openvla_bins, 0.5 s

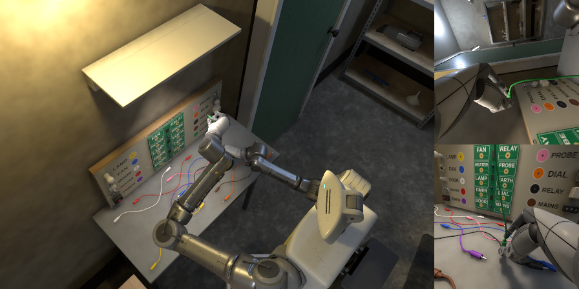R -4 94 1686, -62 61 50, -71 -71 -2, 13, tips 15 30 135, 17 71 136, 7 47 80, -11 43 71. L -21 -110 1390, -45 -41 79, -83 52 -20, 0, tips 17 -39 135, 17 -62 135, 7 -48 67, -11 -47 60. Base. Camera 1492, 6 -55 -83

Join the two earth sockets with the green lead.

128 127 129 128 128 128 7 128 134 128 128 123 128 128 128 128 128 128 128 128 128 128 128 128 128 0 128 128 128 128 128 128 128 128 128 128 128 128 128 128 128
